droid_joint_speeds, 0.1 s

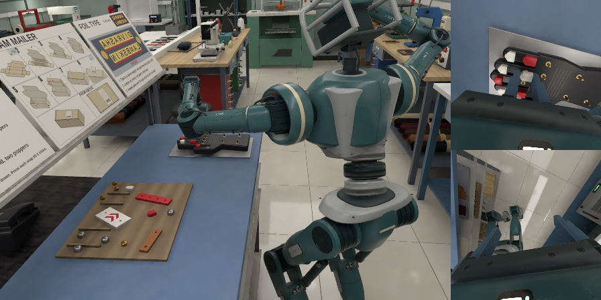R joints 148 67 -107 112 -54 115 -130, 312 -310 321, 0 0 -100, 0 -100 0, 110. L joints 73 40 -61 71 72 -103 -8, 564 304 59, -1 1 -100, -56 -83 0, 25. Torso joints 320. Base. Camera -787 800 646, 82 -38 -43, -44 -90 -5

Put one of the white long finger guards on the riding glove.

[0.00, 0.00, 0.00, 0.00, 0.00, 0.00, 0.00, 0.00, -0.04, 0.02, 0.00, 0.00, -0.01, 0.04, -0.02, 0.86, 0.000, 0.000, 0.000, 0.00]
